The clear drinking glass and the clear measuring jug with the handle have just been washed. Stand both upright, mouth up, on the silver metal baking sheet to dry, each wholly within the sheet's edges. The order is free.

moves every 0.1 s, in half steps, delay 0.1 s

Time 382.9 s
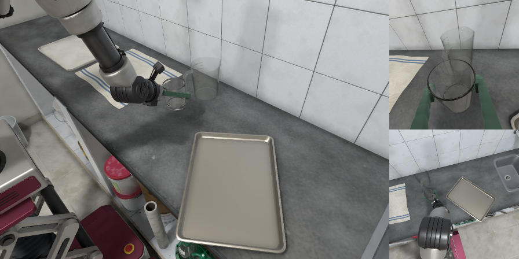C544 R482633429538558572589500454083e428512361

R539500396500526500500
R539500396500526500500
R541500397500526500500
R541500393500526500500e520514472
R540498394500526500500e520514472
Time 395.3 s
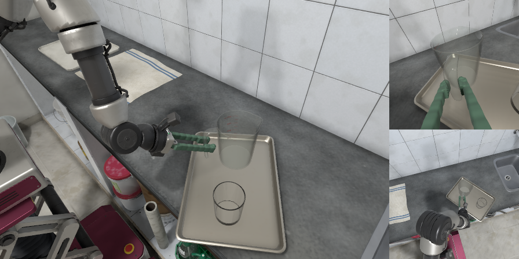C544 R508639372573557537546499411018e432520367

hold
hold
hold
R499500497
R499504497
R497508496
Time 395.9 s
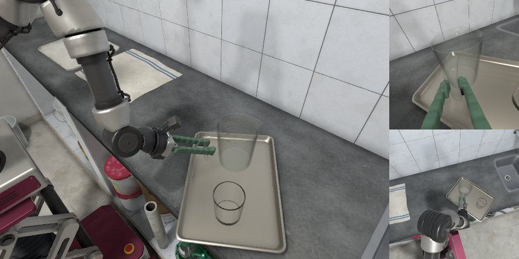C544 R508640372573557537546499411018e433521368

R496508498
R498508499
R496498498
hold
R499496497
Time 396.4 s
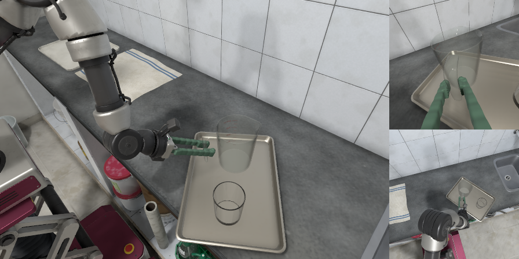C544 R508641373573557537546499411018e434522368

hold
hold
hold
R499498497500500500540
R499498497500500500540
R499498497500500500540
